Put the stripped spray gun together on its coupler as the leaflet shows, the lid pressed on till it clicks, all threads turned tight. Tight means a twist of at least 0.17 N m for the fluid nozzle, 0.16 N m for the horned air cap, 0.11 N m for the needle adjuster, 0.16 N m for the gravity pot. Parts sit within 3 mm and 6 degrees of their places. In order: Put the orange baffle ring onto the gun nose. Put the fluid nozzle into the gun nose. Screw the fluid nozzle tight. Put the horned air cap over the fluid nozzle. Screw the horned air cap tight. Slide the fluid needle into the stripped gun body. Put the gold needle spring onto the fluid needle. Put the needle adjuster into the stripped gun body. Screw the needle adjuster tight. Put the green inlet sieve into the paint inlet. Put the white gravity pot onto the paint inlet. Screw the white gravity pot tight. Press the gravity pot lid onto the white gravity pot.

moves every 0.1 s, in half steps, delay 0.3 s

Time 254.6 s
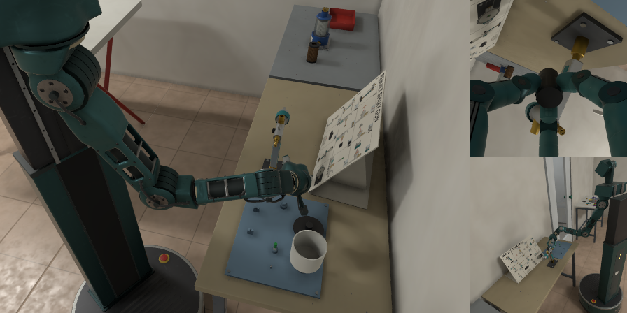C544 R543701440513553584402492519019t500483652i515509652m484509652e453675398

R472484511532506502500
R487492506516502501500
hold
R500500500502500500500i486491492m512494494
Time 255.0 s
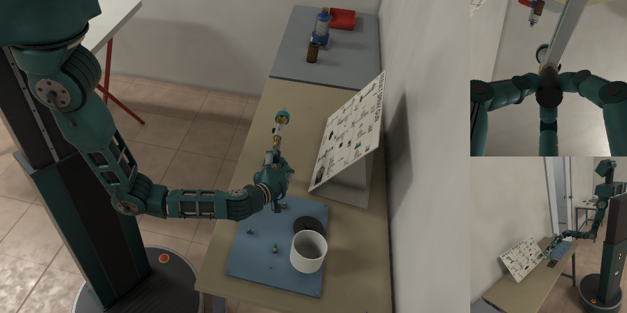C544 R532693444523510597405481524019t500483652i515509652m484509652e437680399

hold
hold
R499502504
R501502506
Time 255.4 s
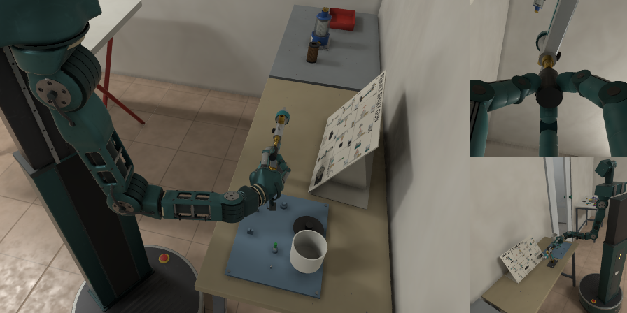C544 R531691445524503597405479524019t500483652i515509652m484509652e435680399

R504500513498500500500
R505500517
R506500521
R506500523
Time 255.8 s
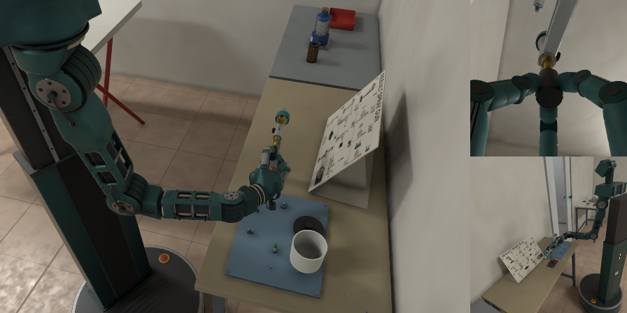C544 R531691446524502597405479524019t500483652i515509652m484509652e435681399

R506500523
R506500523
R506500523
R506498521
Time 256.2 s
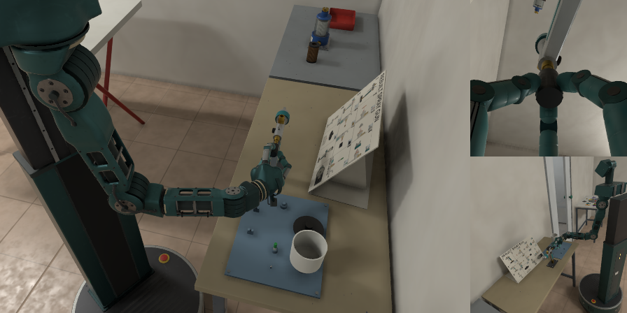C544 R532691450524503597405479524019t500483652i515509652m484509652e436680400

R505500517
R504500513
R502500509i485491491m513494494
hold
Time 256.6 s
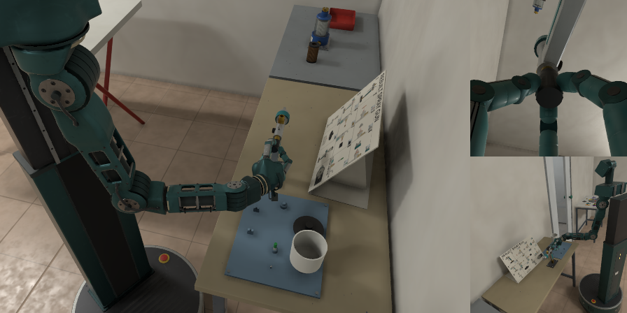C544 R533691455524503597405479524019t500483652i515509652m484509652e437680400

hold
R499500504507498530500i486491492m512494494
R499500504516498560500t500508497i487491493m511495495
R501502504521500577500i487492493m511495495
